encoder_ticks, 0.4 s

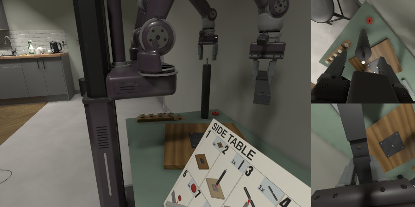R joints 10 13 22 107 0 39 -61, 405 -247 334, -2 0 -100, -78 62 2, 34. L joints 8 16 16 101 1 46 24, 438 238 368, 1 -1 -100, 54 -84 1, 78. Torso joints 681. Base. Camera -65 -804 478, 17 93 -32, 98 -19 -4
2157,2200,2295,3260,2049,2495,1351,34,2135,2231,2230,3199,2054,2576,2326,78,681,0,0,2048

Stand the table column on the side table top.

2156,2199,2294,3260,2046,2498,1355,24,2133,2279,2282,3209,2048,2463,2332,78,681,0,0,2048
